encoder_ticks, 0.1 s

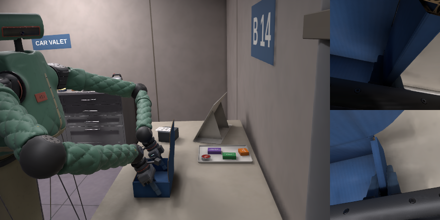R joints 75 42 -109 115 36 -66 -91, 702 -126 832, 47 2 -88, 4 -100 0, 9. L joints 67 42 -100 115 35 -73 -92, 693 119 831, 46 3 -89, -4 100 1, 9. Torso joints 780. Base. Camera 937 -1210 1497, -16 95 -25, 99 15 -7
2904,2524,807,3355,2460,1299,1011,9,2814,2525,913,3361,2444,1213,1003,9,780,0,0,2048

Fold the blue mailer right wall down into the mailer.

2893,2519,803,3344,2445,1298,1022,8,2814,2525,912,3363,2432,1211,1006,0,779,0,0,2048
